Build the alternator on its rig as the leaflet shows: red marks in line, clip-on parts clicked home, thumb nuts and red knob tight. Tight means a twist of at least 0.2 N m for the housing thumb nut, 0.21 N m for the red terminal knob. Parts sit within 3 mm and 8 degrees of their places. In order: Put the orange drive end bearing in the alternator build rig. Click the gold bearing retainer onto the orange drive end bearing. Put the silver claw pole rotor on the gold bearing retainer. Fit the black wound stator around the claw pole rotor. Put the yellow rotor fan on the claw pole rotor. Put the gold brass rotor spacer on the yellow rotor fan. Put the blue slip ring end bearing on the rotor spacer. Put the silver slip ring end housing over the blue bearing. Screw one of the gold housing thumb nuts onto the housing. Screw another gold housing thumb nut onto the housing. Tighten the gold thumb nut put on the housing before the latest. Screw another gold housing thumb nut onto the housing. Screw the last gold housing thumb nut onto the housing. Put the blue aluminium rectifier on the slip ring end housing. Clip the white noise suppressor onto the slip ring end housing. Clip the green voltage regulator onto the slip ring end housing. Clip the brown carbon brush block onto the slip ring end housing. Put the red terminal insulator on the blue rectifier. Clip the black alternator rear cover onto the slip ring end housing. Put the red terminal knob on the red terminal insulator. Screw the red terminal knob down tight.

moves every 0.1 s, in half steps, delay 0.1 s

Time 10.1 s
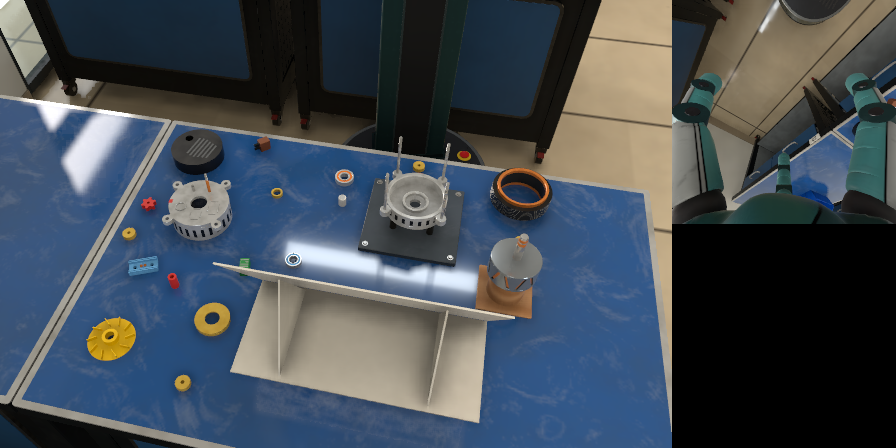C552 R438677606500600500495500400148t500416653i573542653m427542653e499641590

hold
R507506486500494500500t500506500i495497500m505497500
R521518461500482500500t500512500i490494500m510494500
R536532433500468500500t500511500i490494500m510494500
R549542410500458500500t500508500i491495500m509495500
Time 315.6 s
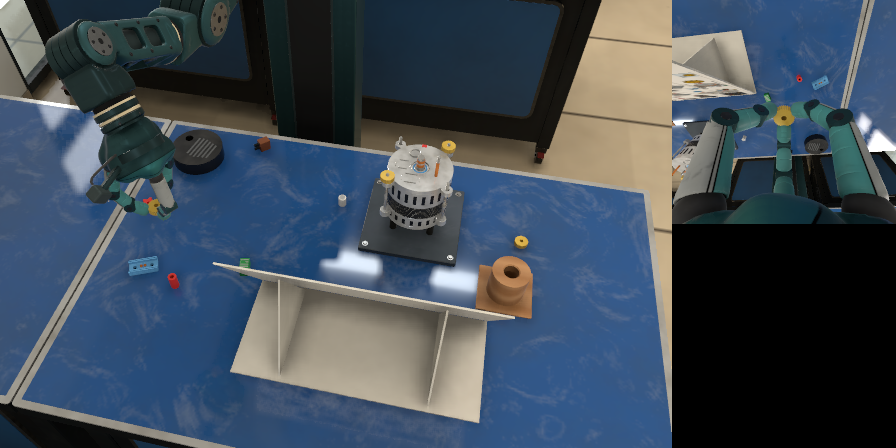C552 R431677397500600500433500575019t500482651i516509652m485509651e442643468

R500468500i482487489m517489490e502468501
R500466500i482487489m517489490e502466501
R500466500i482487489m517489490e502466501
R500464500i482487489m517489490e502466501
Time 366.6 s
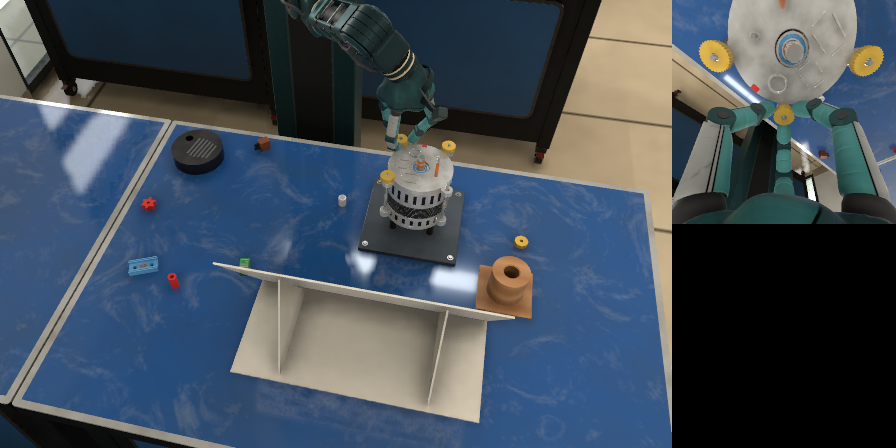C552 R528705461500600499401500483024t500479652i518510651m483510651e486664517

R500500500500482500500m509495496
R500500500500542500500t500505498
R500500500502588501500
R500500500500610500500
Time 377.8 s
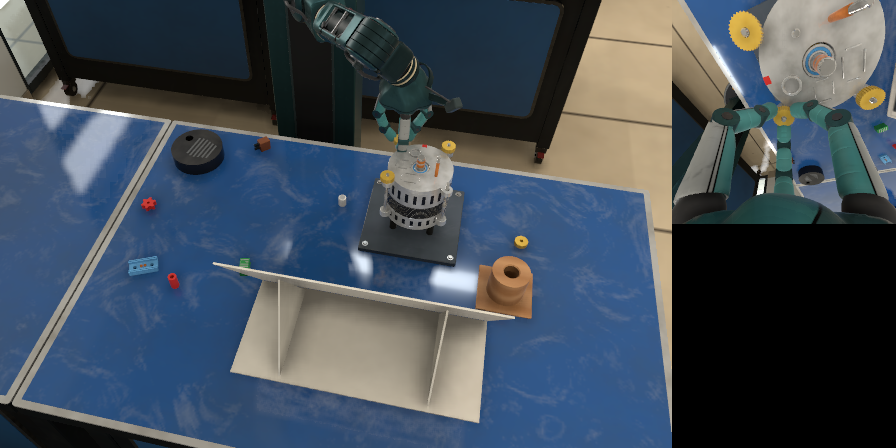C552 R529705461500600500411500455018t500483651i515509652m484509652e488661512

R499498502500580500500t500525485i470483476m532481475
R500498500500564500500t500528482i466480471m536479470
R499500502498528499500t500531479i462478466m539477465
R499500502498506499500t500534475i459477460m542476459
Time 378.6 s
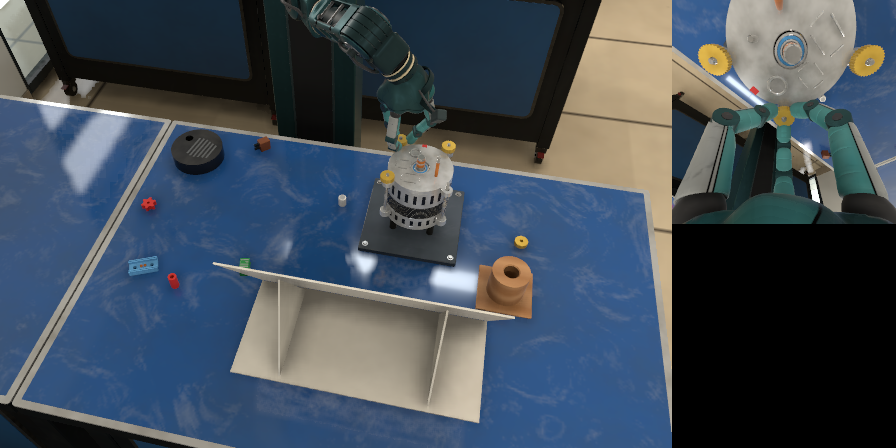C552 R529705461500600500400500499018t500483651i515509651m485509652e485664519

R500498500500564500500
R500498500500530500500
Rt500531478
R493498500
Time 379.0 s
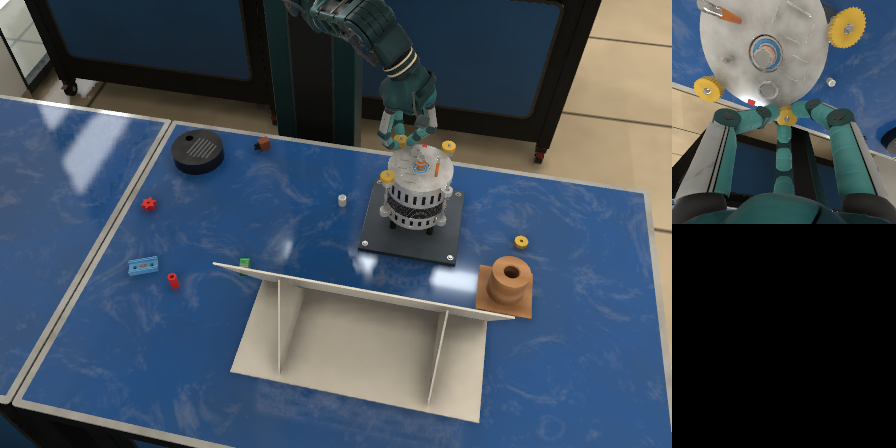C552 R529705461500600500406500534018t500486650i517510652m485509652e485666523

Rt500523485i465480472m534480472
Rt500509496i486492493m514492493
Rt500499500i500500501m500500501
Ri501500500m499500500
Rt500499499i501501499m499500499
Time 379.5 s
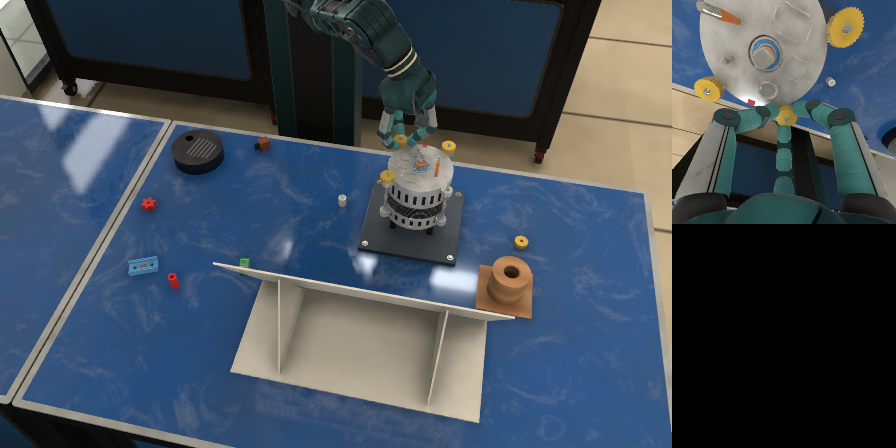C552 R529705461500600500406500534020t500485651i518510652m484509652e484666523

Rt500500499i501501499m499501499
Rt500499499i503502500m497501500
Rt500499499i502501500m497502500
Rm499501500
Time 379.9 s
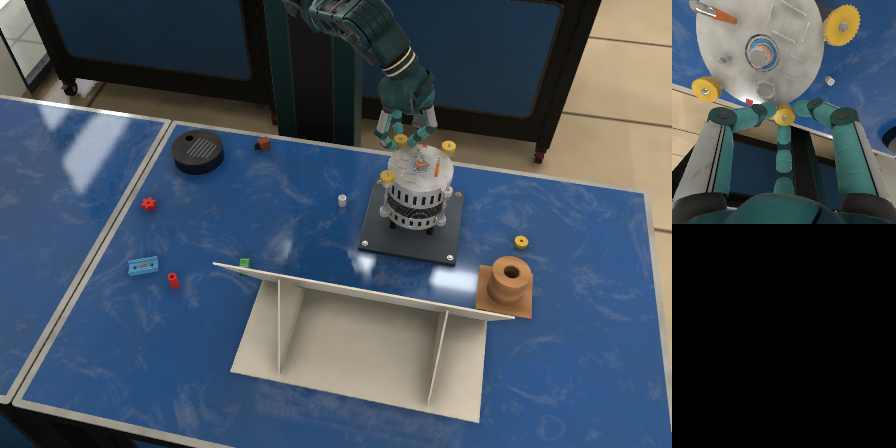C552 R529705461500600500406500535025t500481651i519511652m482510652e484666524

hold
hold
hold
R500480500t500501499
R500458500
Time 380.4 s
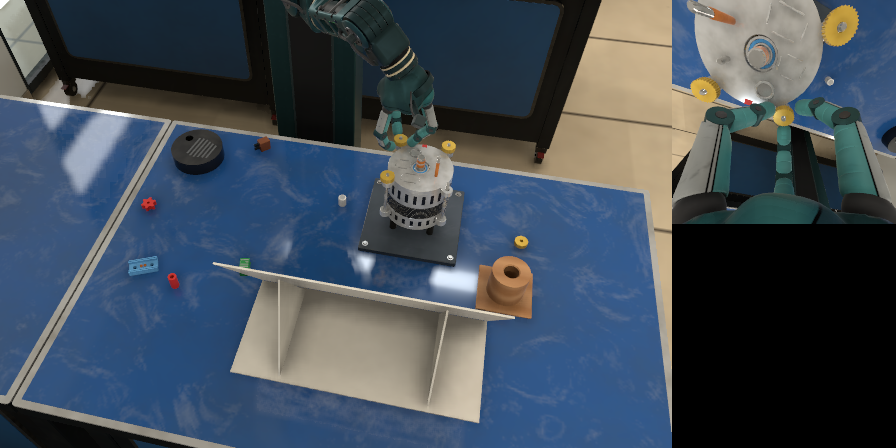C552 R528705461500600500406500535029t500479650i521512652m480512652e484666524

R500454500t500501500m499500500
R500466500t500498502i501500500m499501500
R500480500t500496502
Rt500496502m499501500
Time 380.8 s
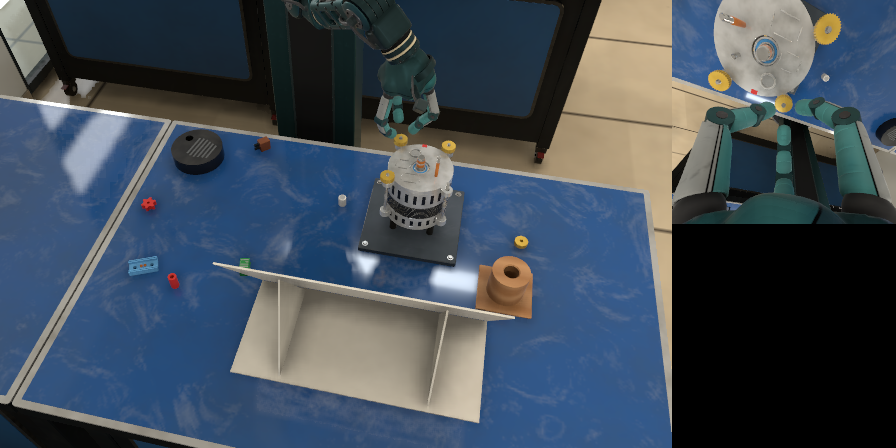C552 R529696461500600500406500535030t500479651i521512652m479512652e485665521

Rt500497501
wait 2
B500500496
B500500490
B500500481
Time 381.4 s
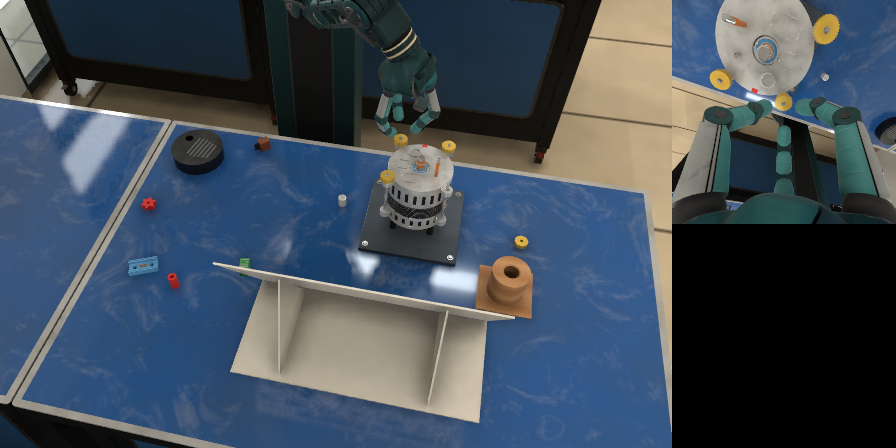C552 R528696461500600500406500535033t500475652i522512652m479512652e485665521

B500500474
B500500466
R497500501 B500500460
B500500453
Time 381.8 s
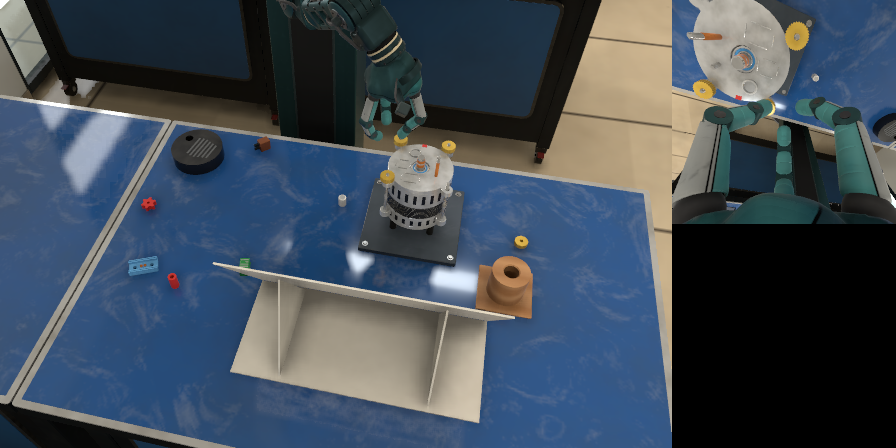C552 R522696458500600500409500541033t500475652i522512652m479512652e482665521

R498500499 B500500447
B500500441
B500500436
B500500431
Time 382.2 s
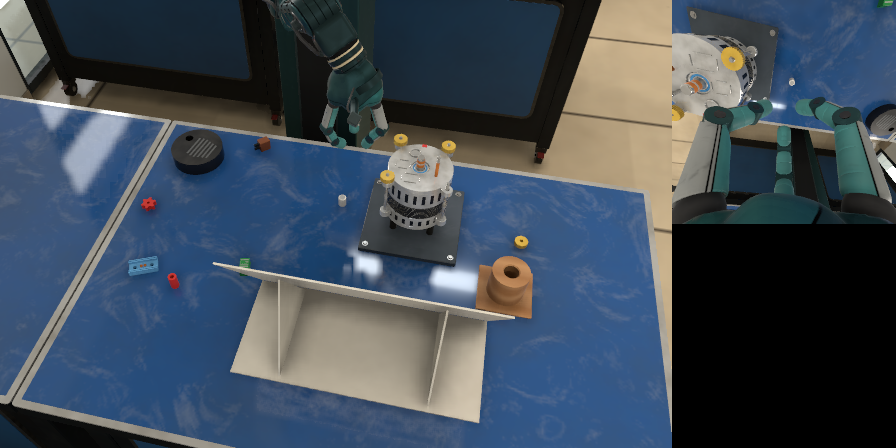C552 R504696452500600500417500555033t500475652i522512652m479512652e476665520

B500500427
R499500502 B500500422
B500500420
B500500417
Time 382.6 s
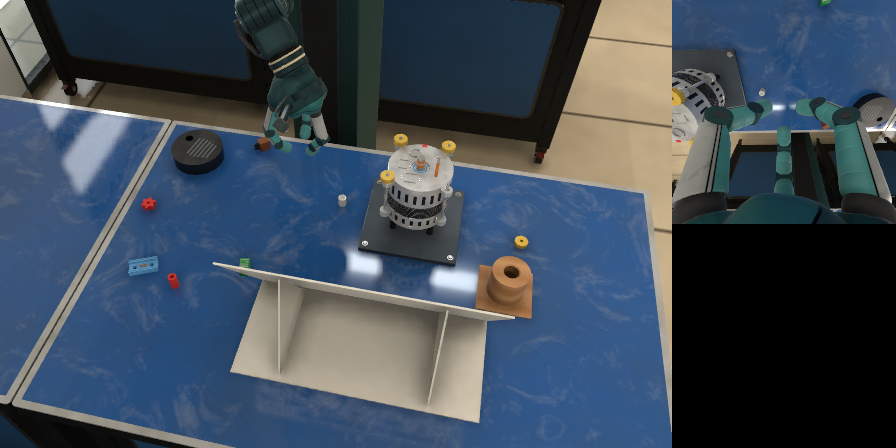C552 R479696449500600500430500572033t500475652i522512652m479512652e466665522

B500500415
B500500414
B500500414
B500500414
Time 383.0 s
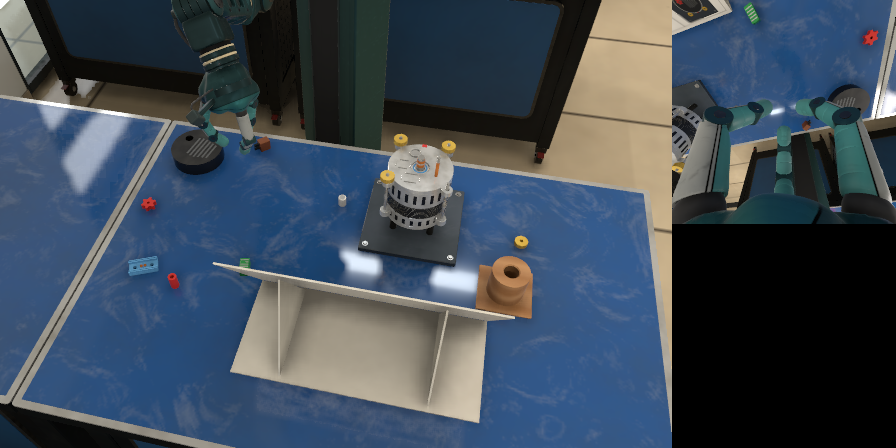C552 R450696453500600500450500587033t500475652i522512652m479512652e456665527

B500500414
B500500416
B500500418
B500500421
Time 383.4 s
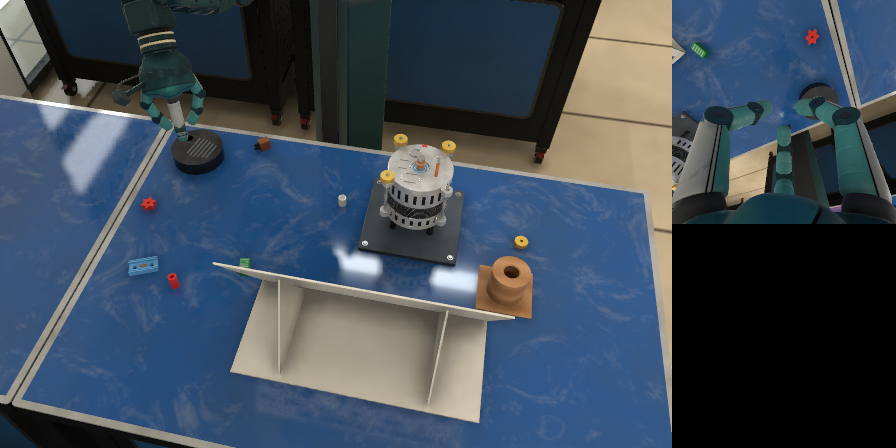C552 R423696463500600500473500596033t500475652i522512652m479512652e447665533

B500500425
B500500430
B500500434
B500500439
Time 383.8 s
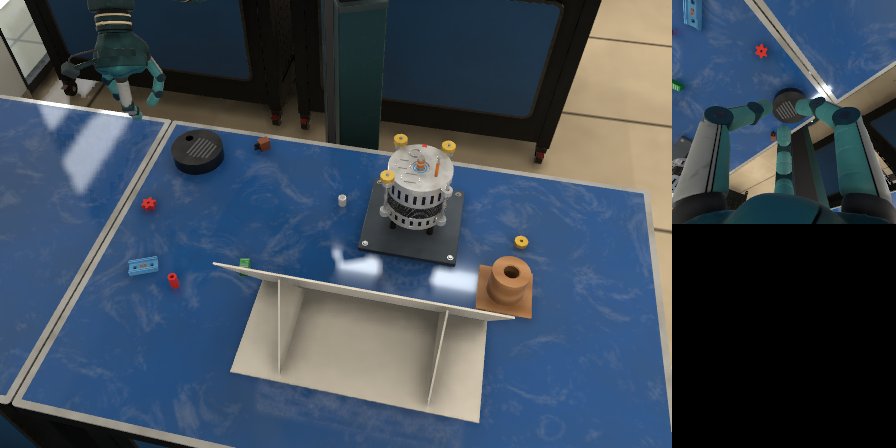C552 R402696478500600500495500600033t500475652i522512652m479512652e441665541

B500500444
B500500451
B500500458
R501500498 B500500465
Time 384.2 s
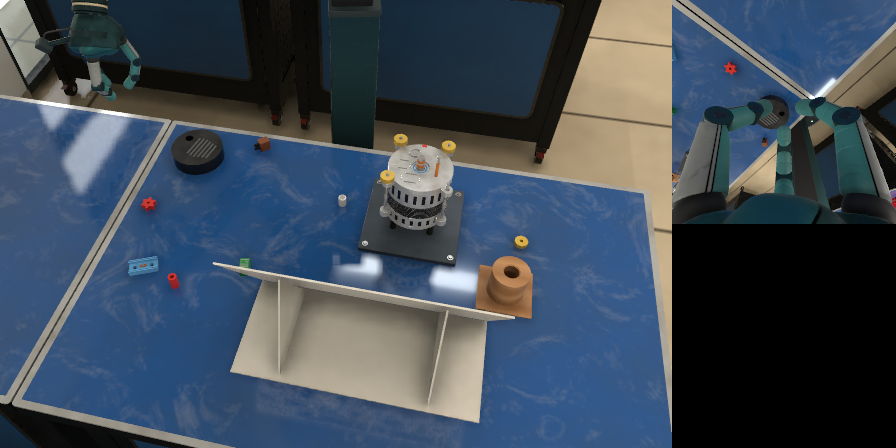C552 R389696492500600500512500599033t500475652i522512652m479512652e438665548

B500500472
B500500479
B500500487
R501500498 B499500494
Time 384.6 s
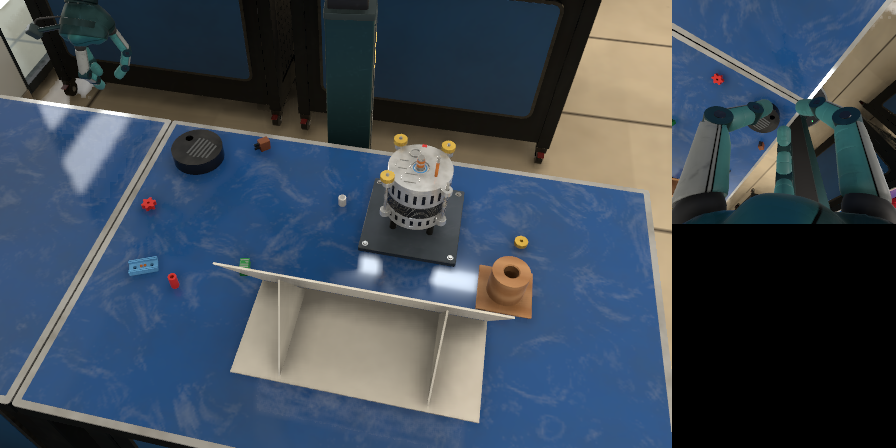C552 R383696499500600500520500598033t500475652i522512652m479512652e436665551

B496500499
B490500500
B482500501
B474500500
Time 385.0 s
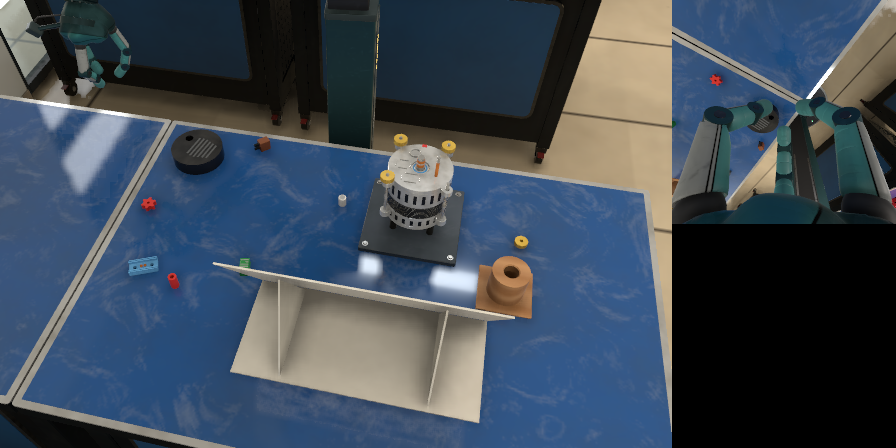C552 R384696501501600500522500598033t500475652i522512652m479512652e438665552

B466500500
B459500500
B452500500
B447500500
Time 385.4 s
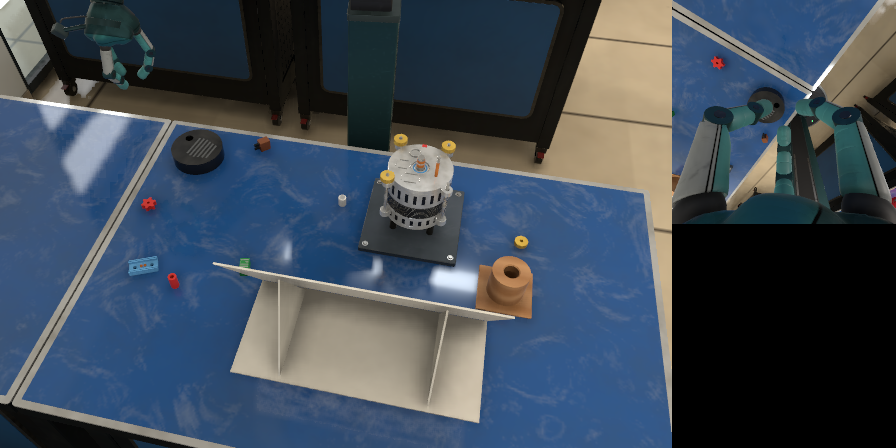C552 R397696499500600500522500598033t500475652i522512652m479512652e451665550

B441500500
B436500500
B433500500
B431500500
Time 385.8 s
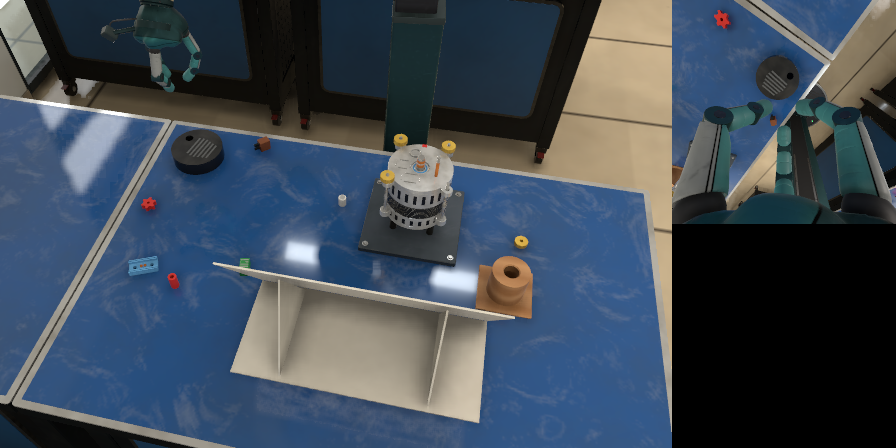C552 R418696497500600500522500598033t500475652i522512652m479512652e476665548

B428500500
B427500500
B426500500
B427500500
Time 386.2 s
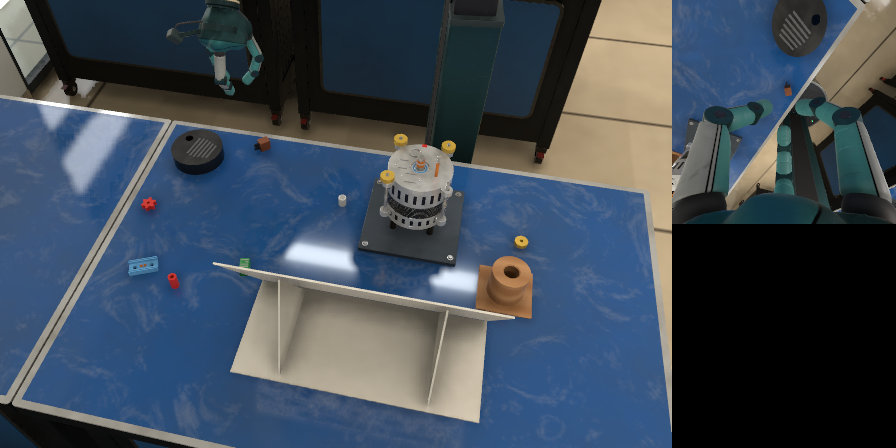C552 R448696494500600500522500598033t500475652i522512652m479512652e506665544

B429500500
B432500500
B435500500
B439500500
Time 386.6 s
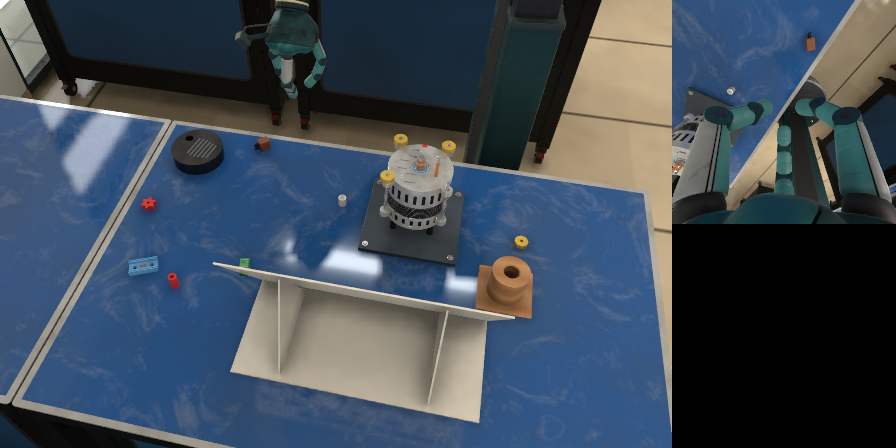C552 R482696490500600500522500598033t500475652i522512652m479512652e536665541

B444500500
R497500501 B450500500
B456500500
B463500500
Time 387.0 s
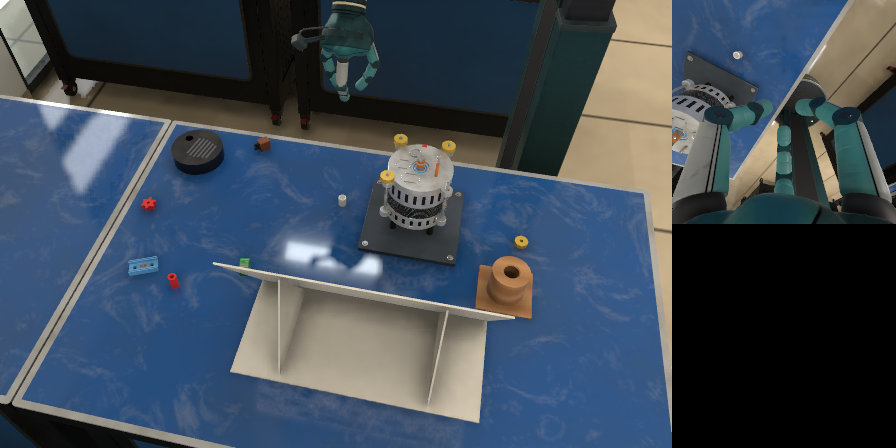C552 R504696488500600500522500598033t500475652i522512652m479512652e560665539

B470500500
B478500500
B486500500
hold
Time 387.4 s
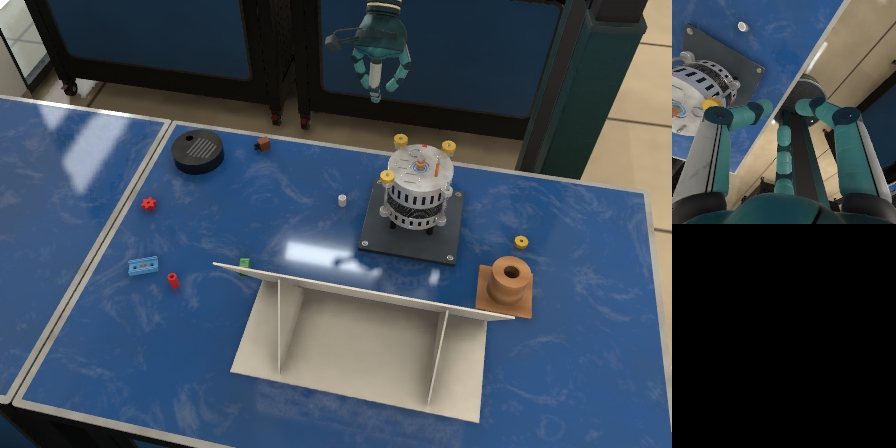C552 R520696486500600500522500598033t500475652i522512652m479512652e573665537

hold
hold
hold
hold
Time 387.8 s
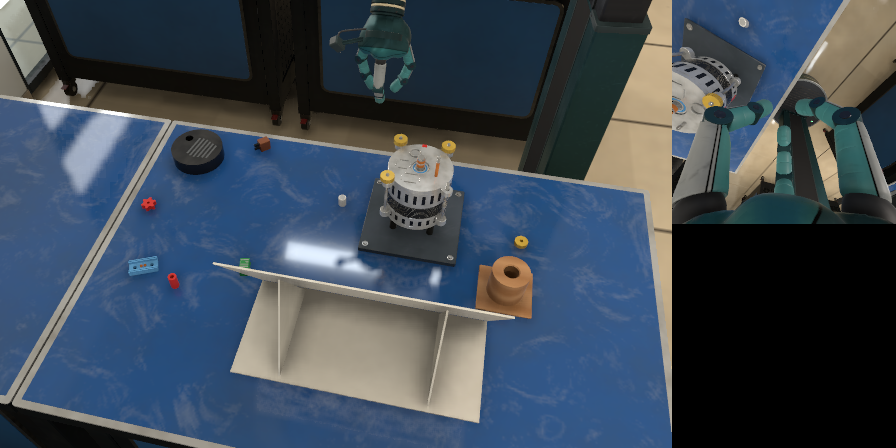C552 R521696486500600500522500598033t500475652i522512652m479512652e574665537

hold
hold
hold
hold
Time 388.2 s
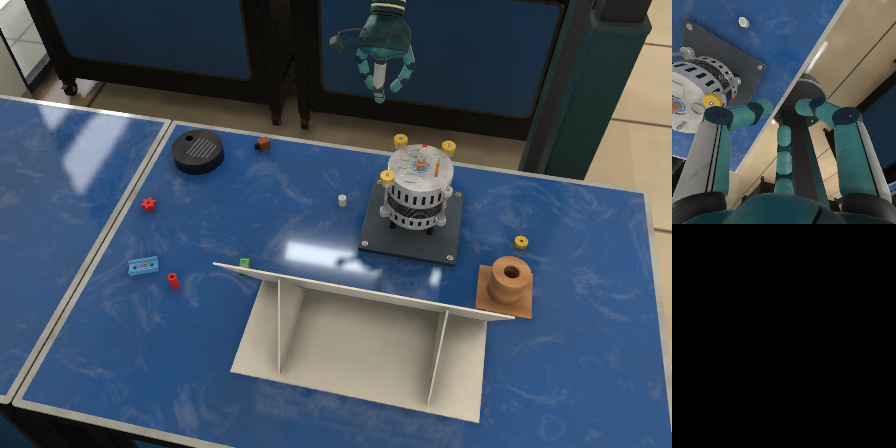C552 R521696486500600500522500598033t500475652i522512652m478512652e574665537

R518502483500494500500t500497500i502501500m498501500
R542502466500488500500
R569502445500484500500
R585502432500480500500
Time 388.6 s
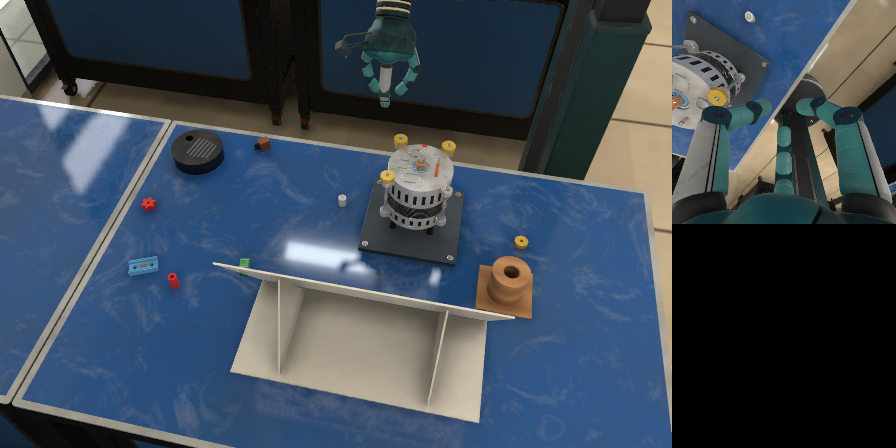C552 R524696483500600500518500598036t500473652i523513652m477513652e576665536

R592502425500476500500
R592502425498476499500
R592504425498476499500
R592506425498476499500
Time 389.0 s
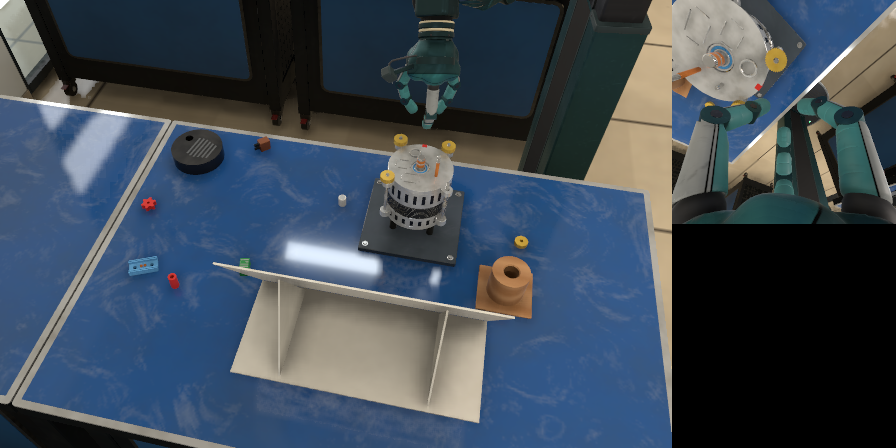C552 R543697467500600501502499600038t500472652i523514652m477513652e581665532

R590516428498476499500
R586530430498478499500
R576554438498480499500
R566576446498482499500
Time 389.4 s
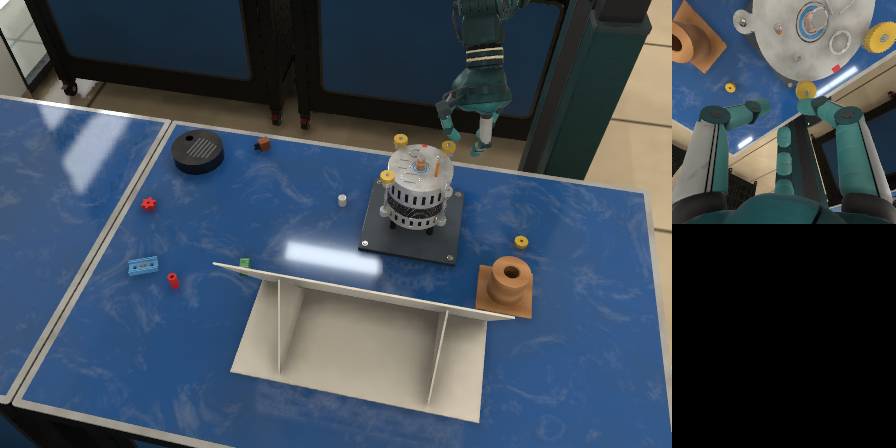C552 R560699454500600500486500599038t500472652i523514652m477513652e585664526

R559590453498484499500
R556594453498486499500
R556592453498486499500
R555590455498486499500
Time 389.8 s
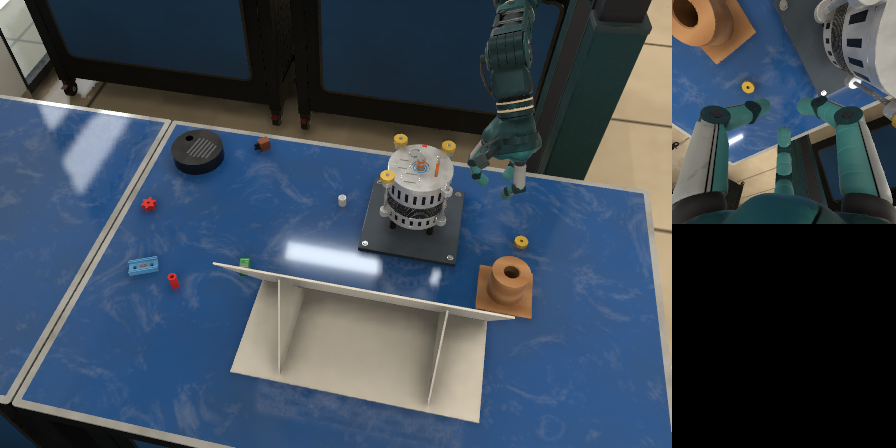C552 R574716442500600501474499596038t500472652i523514652m477513652e588663520

R547580459497486501500
R540568466497490501500
R528548476498494499500
R517532485498496499500
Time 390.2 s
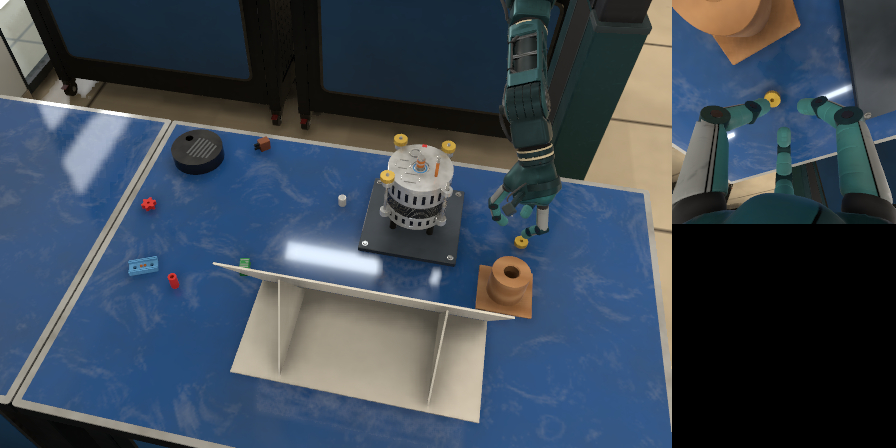C552 R586735432500600501463499593038t500472652i523514652m477513652e590658510

R507516493
hold
hold
hold
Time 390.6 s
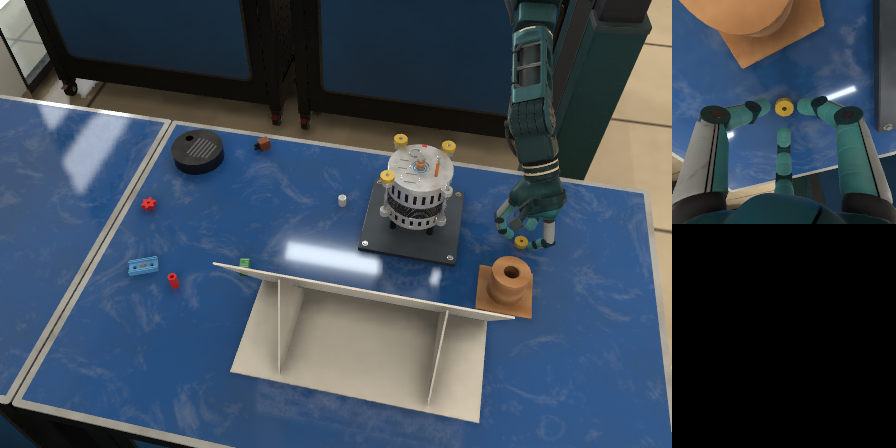C552 R588739430500600501462499592038t500472652i523514652m477513652e590655505

R499504502500498500500
R499510502
R499520502
R500526500
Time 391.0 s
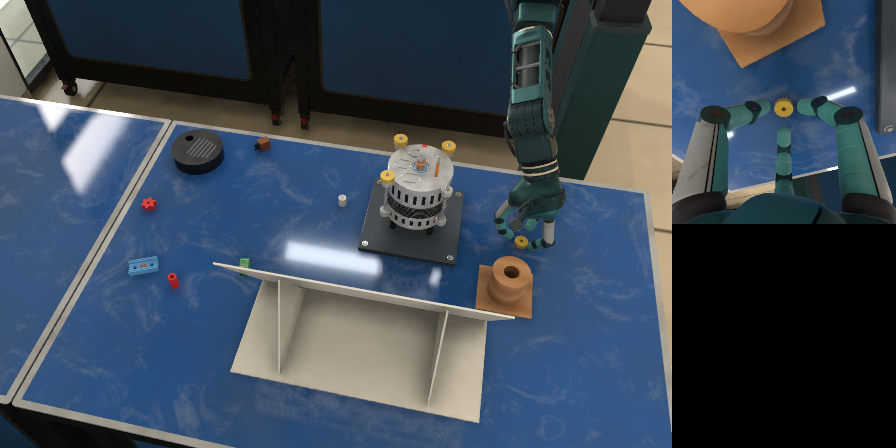C552 R588740430500600501461499592038t500472652i523514652m477513652e590655505

R500522500
R500512500
R500506500
hold
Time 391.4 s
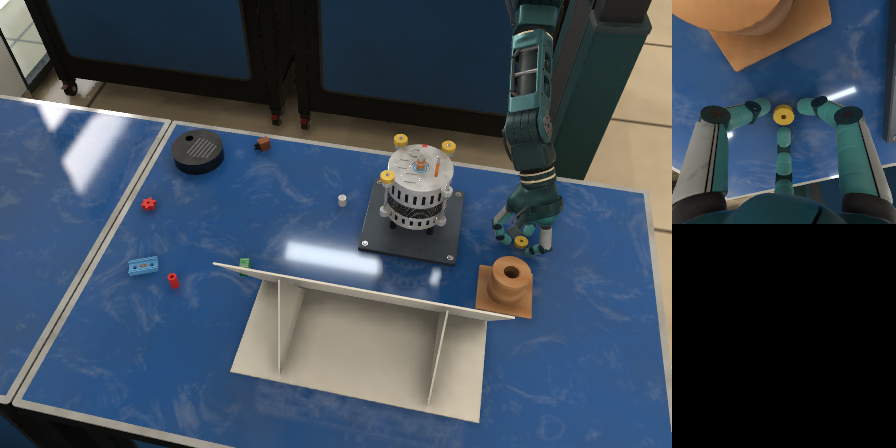C552 R588745430500600501461500592038t500472652i523514652m477513652e589652501

hold
Rt500502500i499499500m502499500
Rt500507500i494496500m507496500
Rt500511500i491495500m510494500
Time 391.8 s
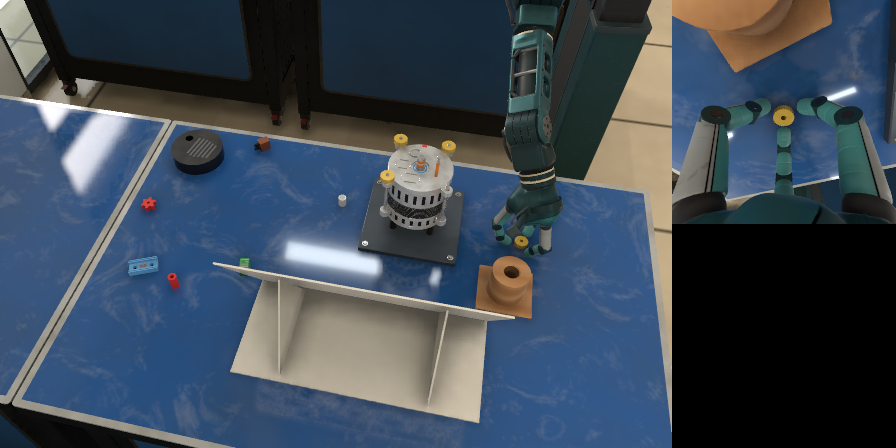C552 R588745430500600500461500592037t500473652i523513652m477513652e589652501

Rt500502499i497499499m503498499
Rt500508497i490494495m510494495
Rt500513493i483490490m517490490
Rt500515494i481489490m518489490
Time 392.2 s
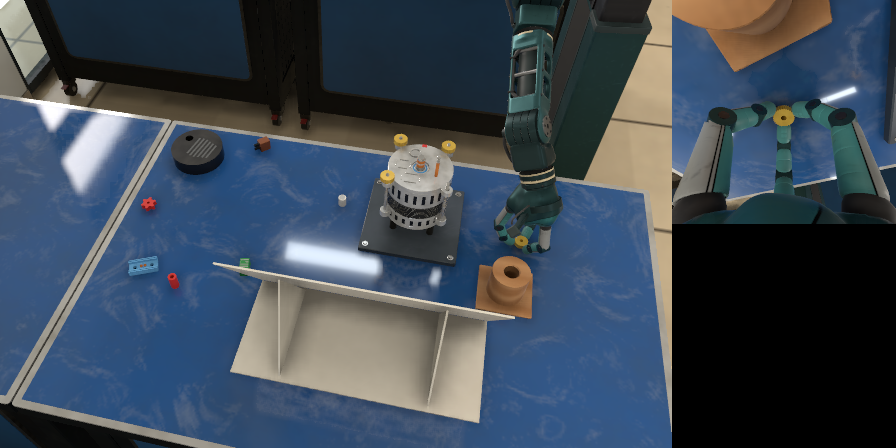C552 R588745430500600501461500592021t500481651i517510651m484509651e589652501

hold
Rt500513494i483490491
Ri483490490
hold
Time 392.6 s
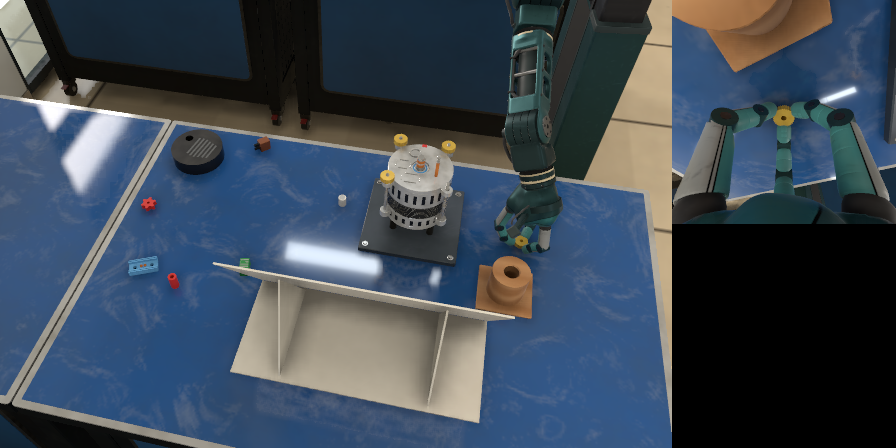C552 R588745430500600501461500592020t500481651i516509651m485509651e589652501

R500494500
R497472501
R492446502498496499500
R472420503500488500500
R450402502500480500500
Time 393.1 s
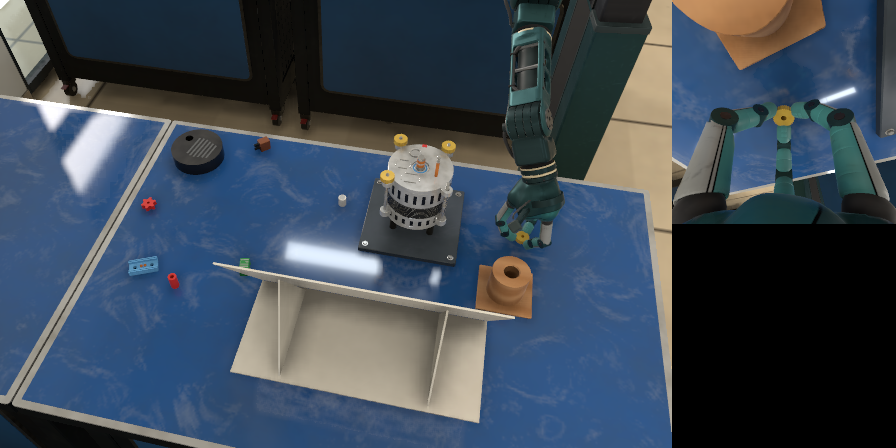C552 R587739430500600500460500592020t500481651i516509651m485509651e589655506

R437396501500474500500
R430398501500472500500
R428396500502470501500
R427396501503470499500
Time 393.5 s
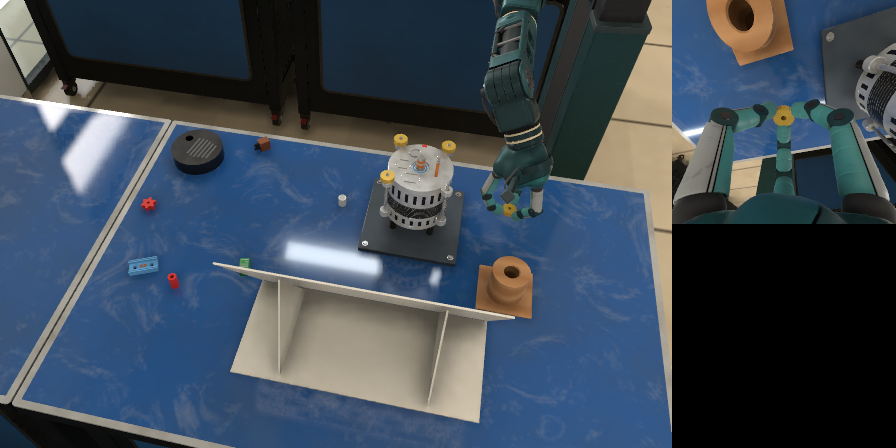C552 R575718430500600499445501583020t500481651i516509651m485509651e584656509

R427396501503468499500
R427402501500468500500
R428416500500470500500
R432436500503472499500
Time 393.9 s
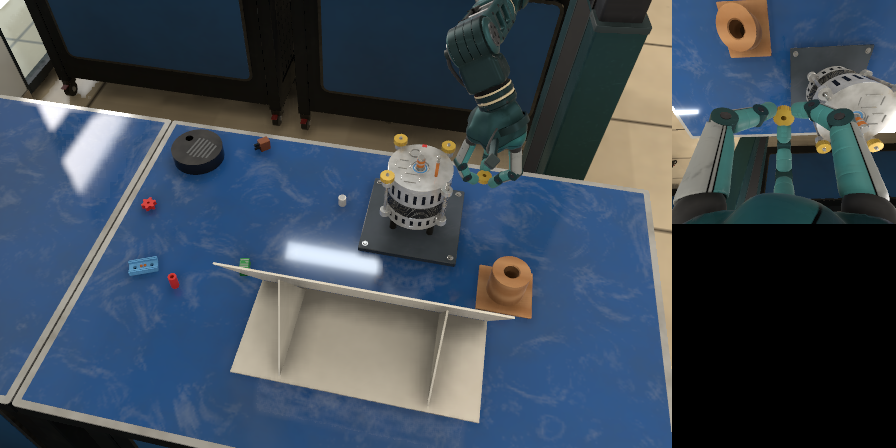C552 R560697431500600499428500569020t500481651i516509651m485509651e575650503

R444468501503476499500
R458496501500482500500
R477518502500490500500
R491526499
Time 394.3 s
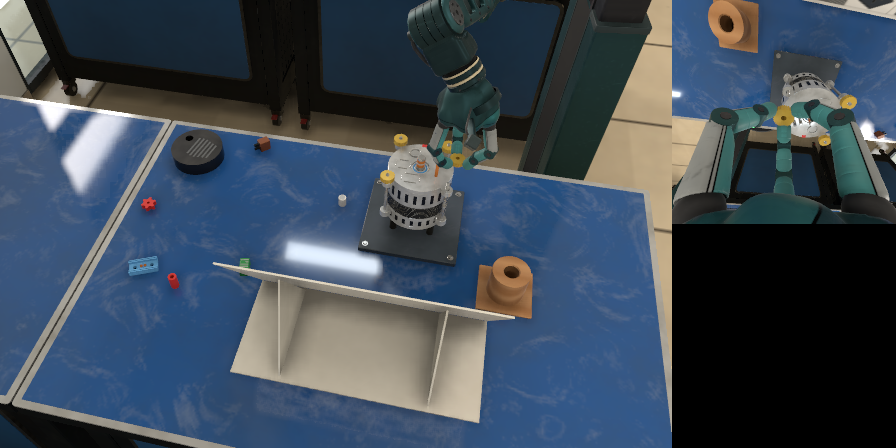C552 R549689431500600500418500557020t500481651i516509651m485509651e566642498

R500520500
R500508500
hold
hold
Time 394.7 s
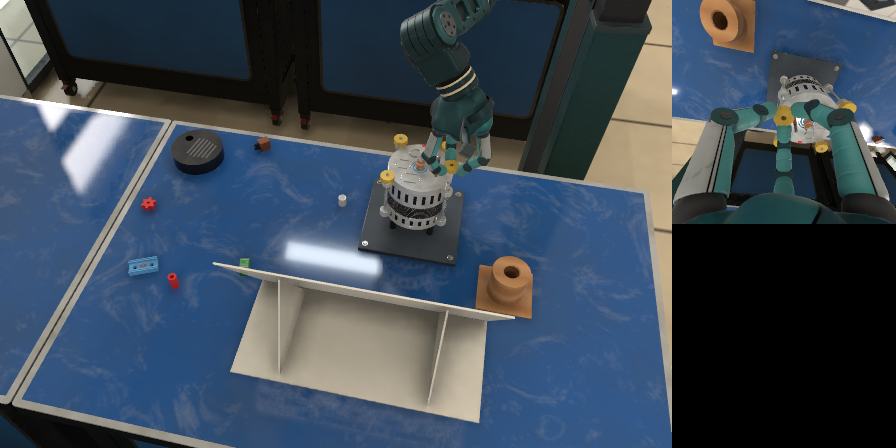C552 R547693431500600500416500554020t500481651i516509651m485509651e565642498

R500502500
R500508500
R500518500
R500524500
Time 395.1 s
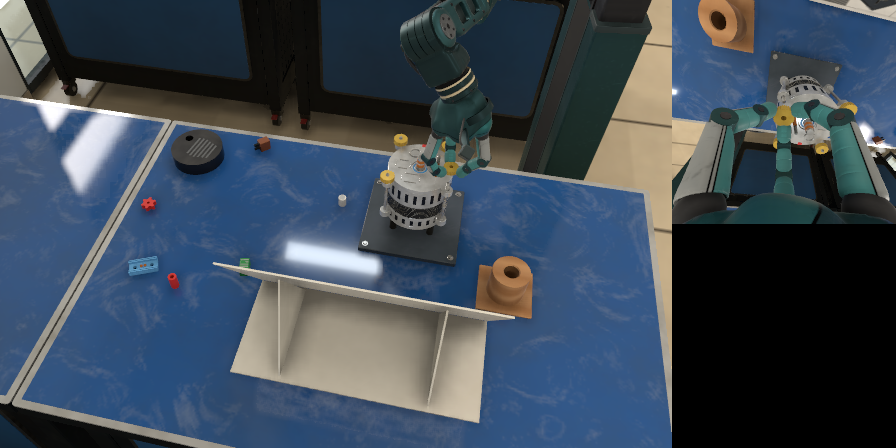C552 R547694431500600500416500554020t500481651i516509651m485509651e565642498

R500524500
R500520500
hold
hold
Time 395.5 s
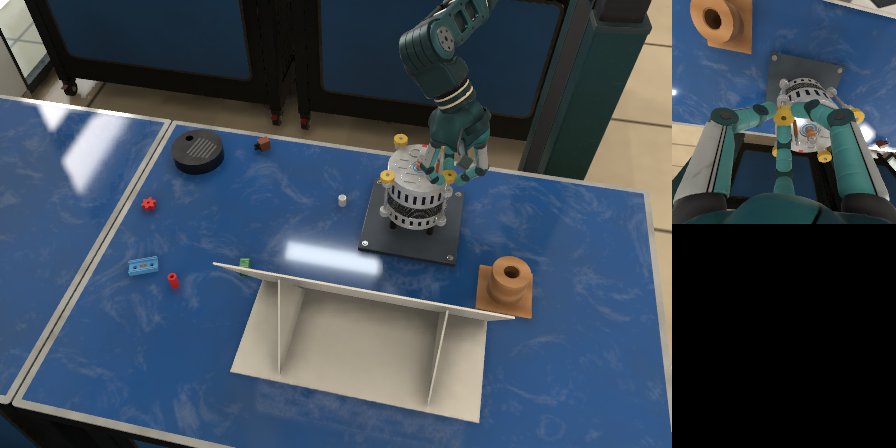C552 R547699431500600500416500554020t500481651i516509651m485509651e565642498

R500500500
hold
hold
R500500500
R501502498
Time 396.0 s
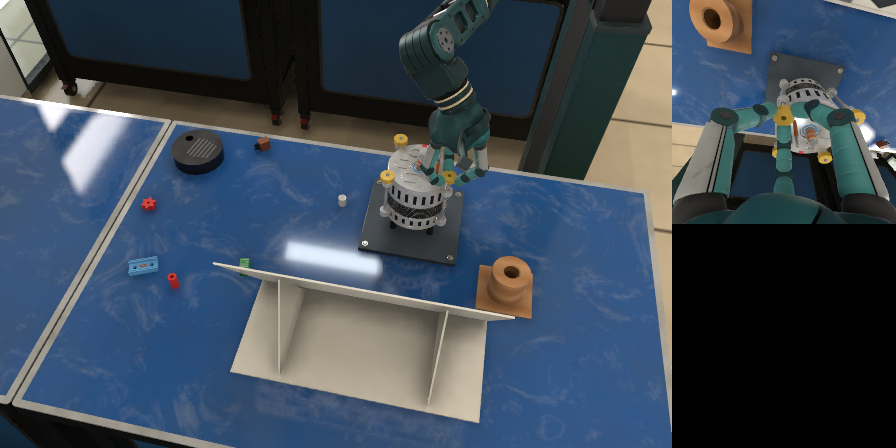C552 R547700431500600500416500554020t500481651i516509651m485509651e565642498

R500504500
R500504500
R500506500t500514493m516491491
R500508500
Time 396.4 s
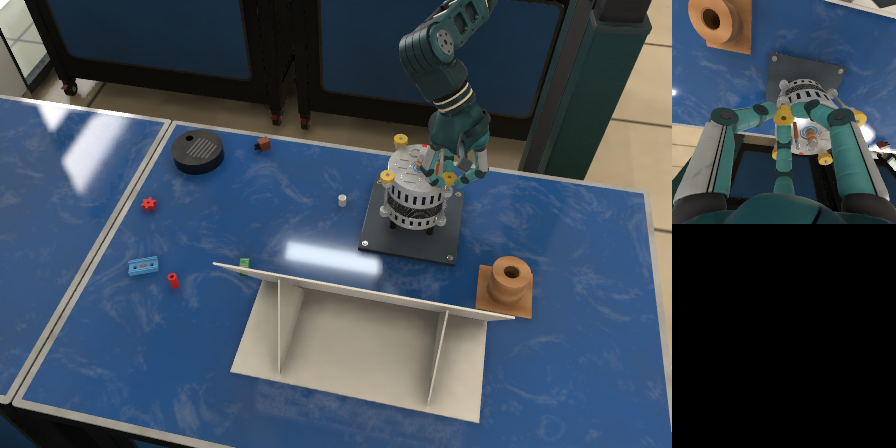C552 R547700431500600500416500554020t500481651i516509651m485509651e565642498

R500508500
R500506500
R500504500
hold
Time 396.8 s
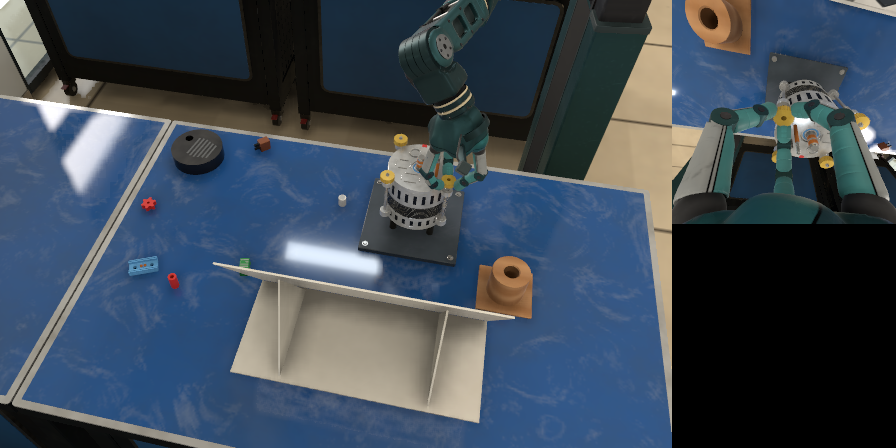C552 R547702431500600500416500554020t500482651i516509651m485509651e565642498

hold
R500506500
R500512500
R500512500
R500508500
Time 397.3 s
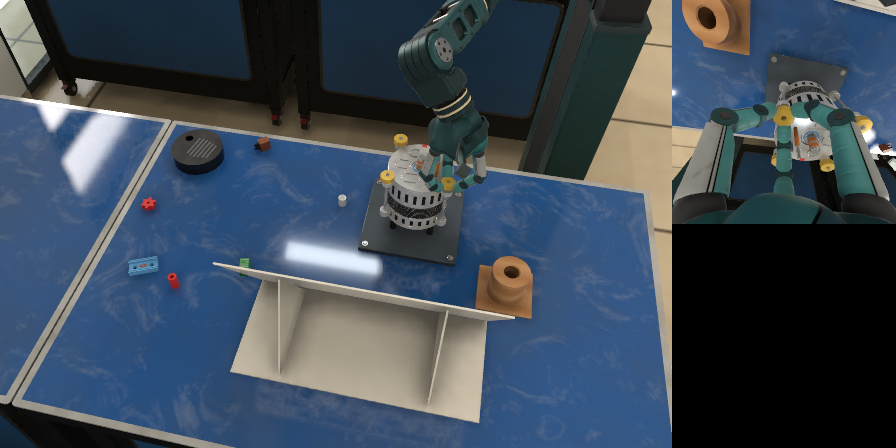C552 R547704431500600500416500554020t500482651i516509651m485509651e565642498

hold
hold
Rt500513494i484492491m515491492
R500502500500508500500t500511495i486493493m513493494
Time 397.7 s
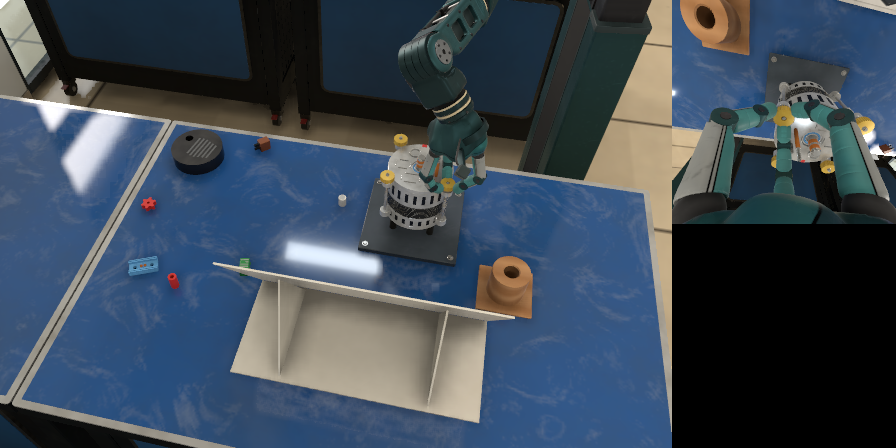C552 R547704431500600500416500554020t500482651i516509651m485509651e565642498

R500502500500548500500t500510495i488494494m512494494
R500502500502590501500t500509496i489494495m511494495
R500502500500610500500t500508496i490495495m510495495
R500502500500614500500i490495495
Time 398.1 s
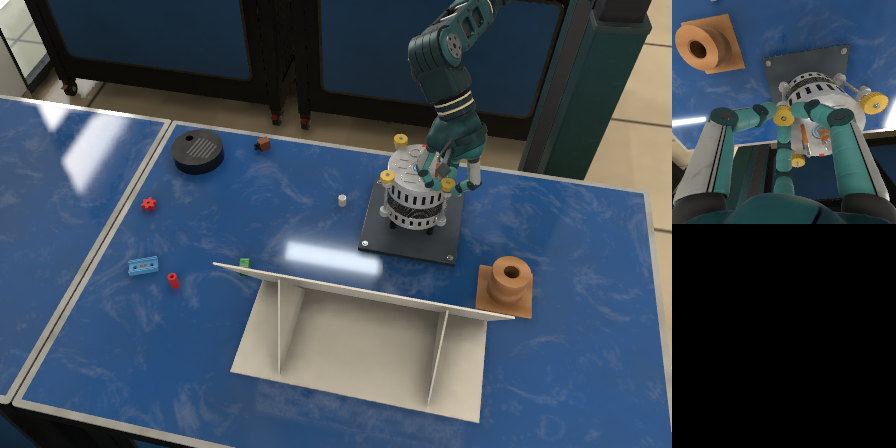C552 R547704431500600501438499578020t500481651i516509651m484509651e569647502

R500502500500616500500t500507497i490496496m509495496
R500502500499608502500t500506498i493497497m507496497
R500500500499568502500t500502499i497499499m502499499
R500500500499518502500t500499500i501500500m499500500
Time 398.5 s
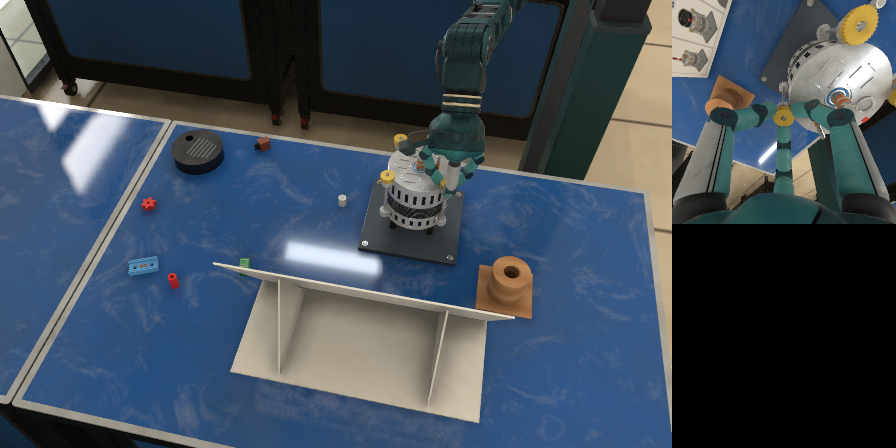C552 R547704431501600500514499599021t500481651i516509651m484509652e577654508

R500500500500458500500t500499500
R500500500500410500500
R498500499500388500500
R498500499500386500500t500499500
